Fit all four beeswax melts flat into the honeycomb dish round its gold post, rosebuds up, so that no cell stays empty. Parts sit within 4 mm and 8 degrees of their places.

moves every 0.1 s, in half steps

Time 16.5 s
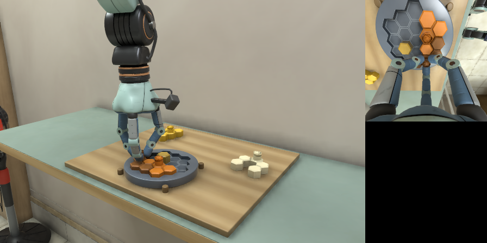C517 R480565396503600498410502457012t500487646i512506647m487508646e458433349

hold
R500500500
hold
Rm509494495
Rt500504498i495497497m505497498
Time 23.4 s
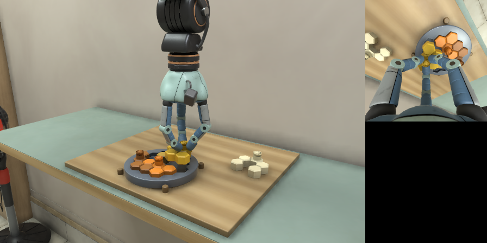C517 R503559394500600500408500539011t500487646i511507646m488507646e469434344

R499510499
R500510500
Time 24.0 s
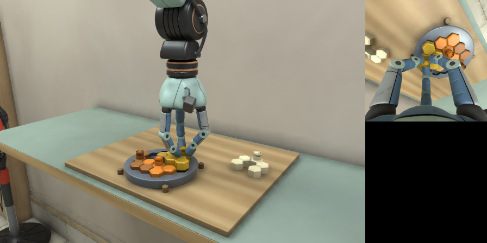C517 R502562394501600500408501538011t500487646i511507646m488507646e469435345

R497510500
R500510500
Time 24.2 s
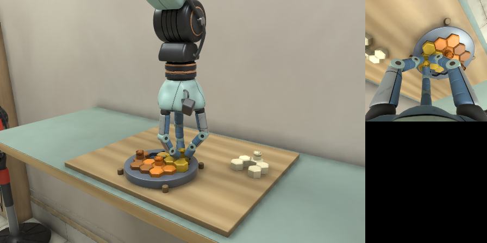C517 R502563394501600501407501538011t500487646i511507646m488507646e469436346

R503508500
R501506499
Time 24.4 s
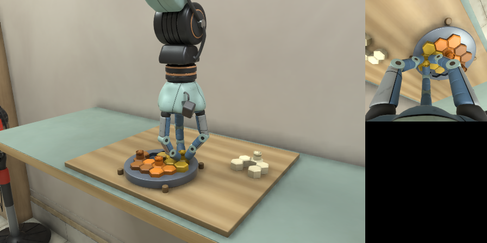C517 R502564394501600501407501538011t500487646i511507646m488507646e470436346

R500506500
R500504500
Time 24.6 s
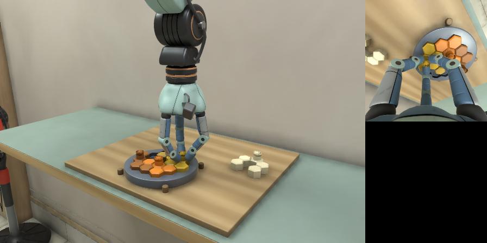C517 R502565394501600501407501538011t500487646i511507646m488507646e470437346

hold
R500500500
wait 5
Rt500507497i492495496m508495496
R500498500t500501500i499500500m501500500
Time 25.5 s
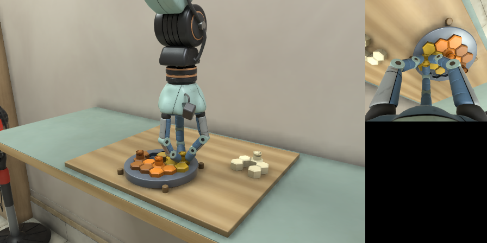C517 R502565394501600501407501538011t500486646i511506646m488507646e470437346

R500496500t500498500i502501500m498501500
R500494500t500496500i503502500m497502500
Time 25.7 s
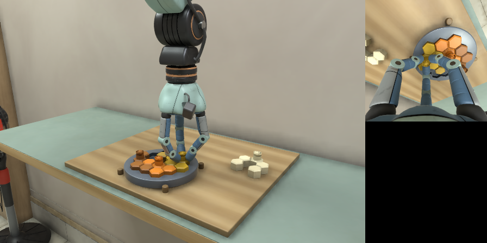C517 R502565394501600501407501538014t500485647i513508647m486508647e470437346

R500488500t500489499i509505499m491505499
R503482500500502500500t500487500i512507500m489506500
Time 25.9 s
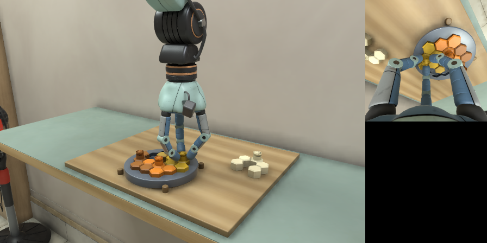C517 R502563394501600501407501538021t500481647i515509647m484510647e469436346

R517478502500512500500t500491500i509505500m492504500
R539478505500524500500
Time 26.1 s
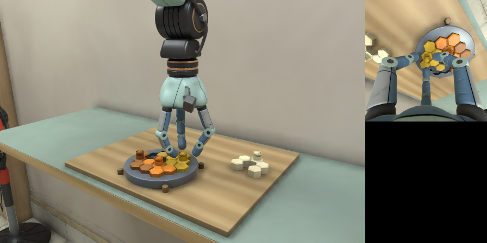C517 R503562394501600501408501539035t500474647i521512647m478513647e469435345

R571486510499542501500
R601494513499558501500
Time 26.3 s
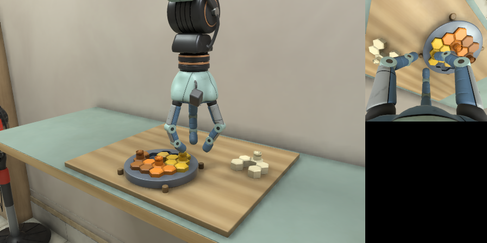C517 R511559395501600500416501554039t500472647i524514647m476514647e472437345

R617500517500566500500
R620502516500570500500
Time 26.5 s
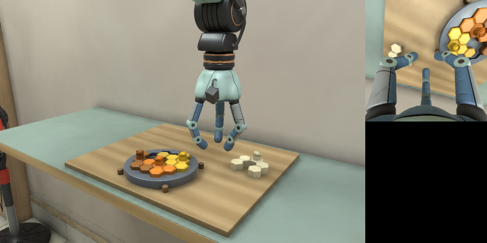C517 R523559397500600500432501573039t500472647i524514647m476514647e478443345

R603504514500560500500
R577508510501546499500
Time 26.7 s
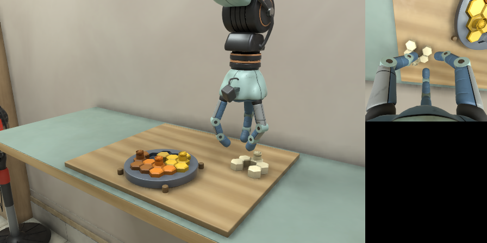C517 R533559398500600499447500585039t500472647i524514647m476514647e484450346

R551510506501530499500
R527510503501516499500
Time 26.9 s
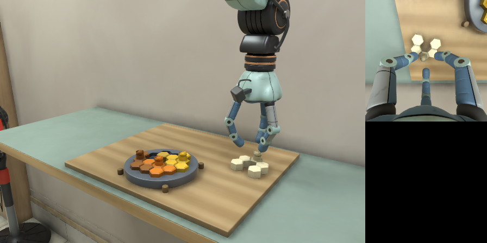C517 R541560399500600500462500593039t500472647i524514647m476514647e487455346

R511506502
R504502501
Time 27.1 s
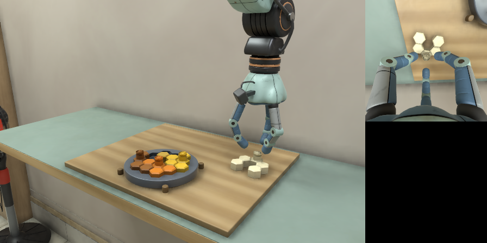C517 R542561399500600500465500594039t500472647i524514647m476514647e488456346

hold
R500500500
Rt500505500i495497500m504498500
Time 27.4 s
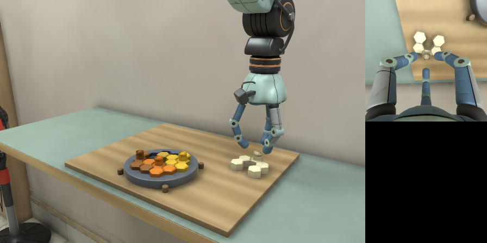C517 R543561399500600500465500594039t500472647i524514647m476514647e488456346

R500508500499500499500
R500518500t500505500m504498500
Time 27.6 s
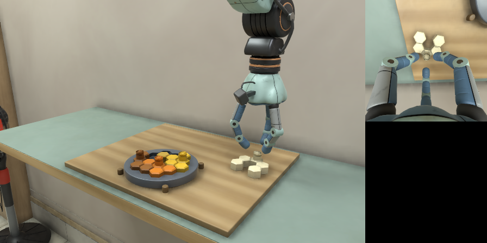C517 R543561399501600500465500594035t500475647i522513647m477513647e488456347

R500524500t500505500i495497500m505497500
R500524500t500505500i495497500
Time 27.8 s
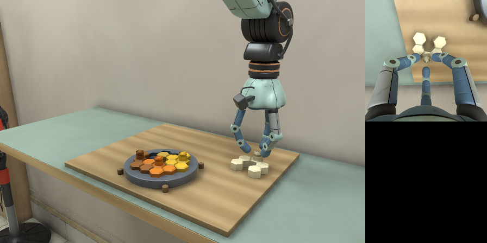C517 R543564399501600500465501594028t500478647i519511647m480511647e488458347

R500520500t500505500i495497500m505497500
R500512500t500505500i495497500m505497500
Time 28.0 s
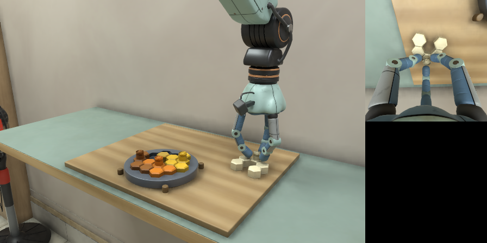C517 R543567399501600500465501594021t500482647i516509647m483510647e489459348

R500506500t500505500i495497500m505497500
Rt500505500i495497500m505497500
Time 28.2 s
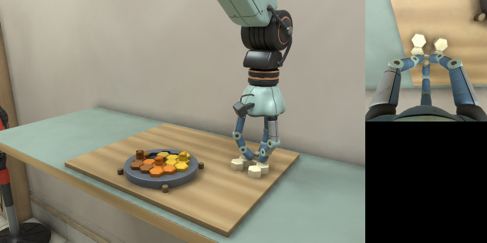C517 R543567399501600500465501594015t500485647i513508647m486508647e489460348

Rt500505500i500500499m501500500
Rt500503498i495497497m505497497
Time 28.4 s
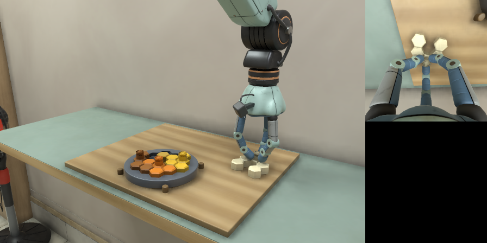C517 R543567399501600500465501594014t500486647i513507648m486508648e489460348

Rt500507495i488493493m512493493
Rt500511493i482490489m517490489
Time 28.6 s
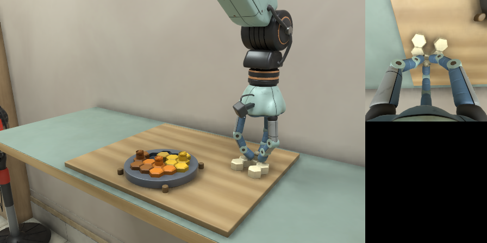C517 R543567399501600500465501594013t500487646i513507647m487508647e489460348

Rt500512494m517490490
R500498500m517491490
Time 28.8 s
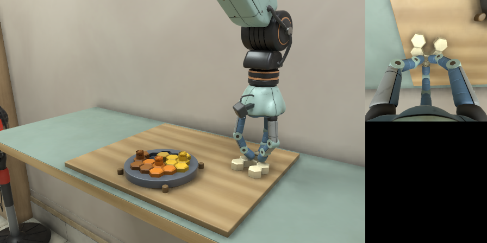C517 R543567399501600500465501594011t500487646i512506646m487507646e489460348

R500490500
R500478500
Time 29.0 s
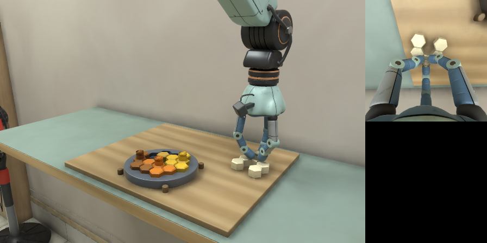C517 R543566399501600500465501594011t500487646i512506646m487507646e489459347

R500460500
R499446501500498500500
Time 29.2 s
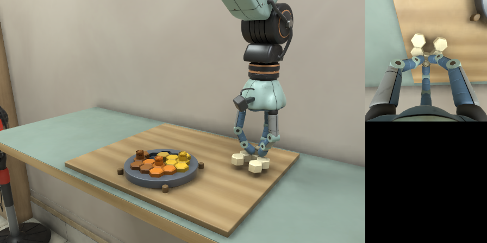C517 R543563399501600500465501594011t500487646i512506646m487507646e488457347

R489448501500490500500
R475462501500478500500
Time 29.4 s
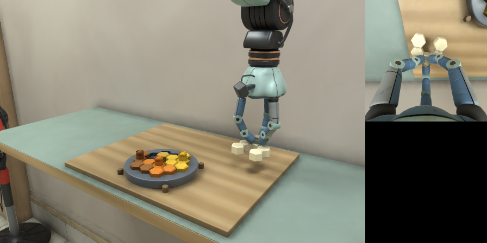C517 R542557399501600500462501592011t500487646i512506646m487507646e487453346

R455480505500458500500
R435492509500440500500
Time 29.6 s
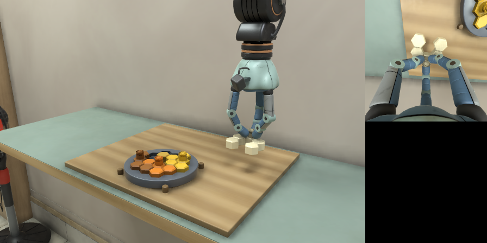C517 R539554399501600500453501588011t500487646i512506646m487507646e484449345

R421498510500428500500
R413500510501418501500
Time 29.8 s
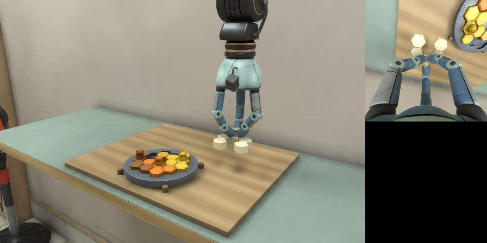C517 R531554401502600500433501574011t500487646i512506646m487507646e479444346

R410500510500416503500
R407500511499416501500
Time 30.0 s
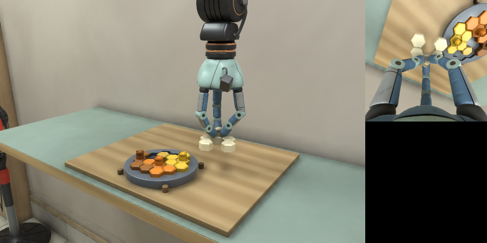C517 R519554402501600501410500543011t500487646i512506646m487507646e475441346

R407500511500414500500
R410498510500414500500
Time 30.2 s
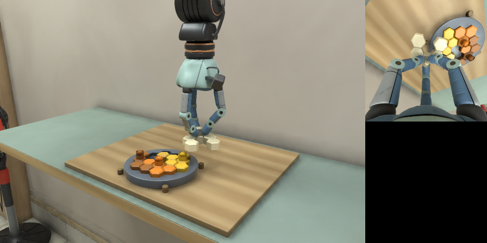C517 R511554403501600501402501520011t500487646i512506646m487507646e470437347

R416498510499420501500
R420500508500426503500
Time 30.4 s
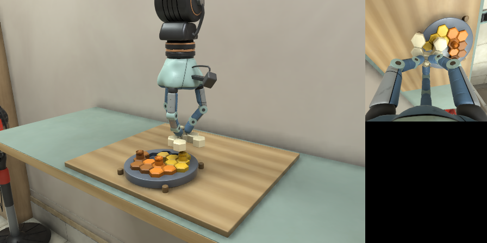C517 R499554404501600501402501481011t500487646i512506646m487507646e466435347

R434500508501440501500i483492490
R451500507500454500500
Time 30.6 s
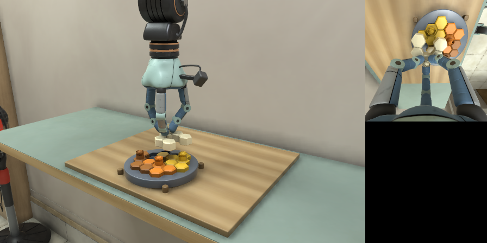C517 R492554405500600501409501459011t500487646i512506646m487507646e462433347

R468502503499470501500
R483506501500484503500
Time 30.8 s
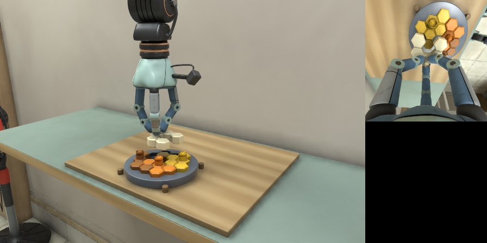C517 R488554406500600501415500448011t500487646i512506646m487507646e461433348

R494518500501492501500
R499526501
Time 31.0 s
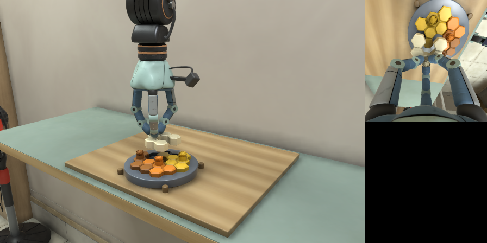C517 R487556406499600501417500445011t500487646i512506646m487507646e461433349

R500518500
hold
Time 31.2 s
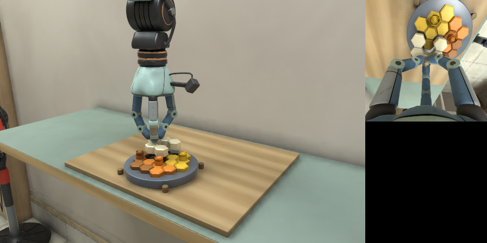C517 R487558406499600501417500444011t500487646i512506646m487507646e461435349

hold
R500500500
hold
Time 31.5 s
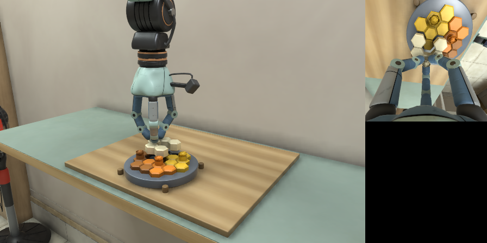C517 R487558406499600501417500445011t500487646i512506646m487507646e461435349

R500504500498500496500
R500508500
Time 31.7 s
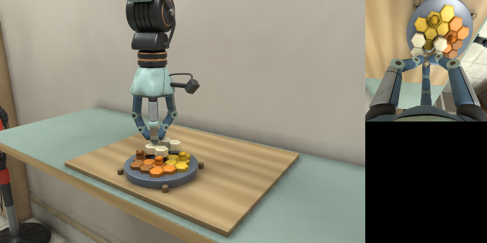C517 R487559406501600501417501445011t500487646i512506646m487507646e461435350

R497510500i483493491
R499510499499500499500
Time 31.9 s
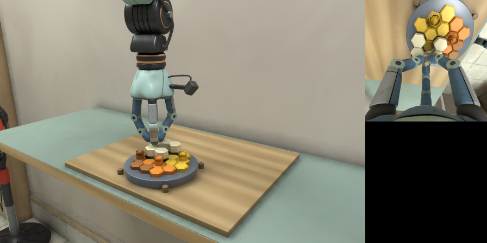C517 R487560406501600501417501445011t500487646i512507646m487507646e461435350

R500510500
R500510500
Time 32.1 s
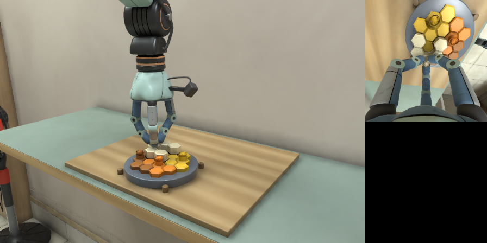C517 R487561406502600500417502445011t500487646i512507646m487507646e461436351

R500508500500502500500
R500508500
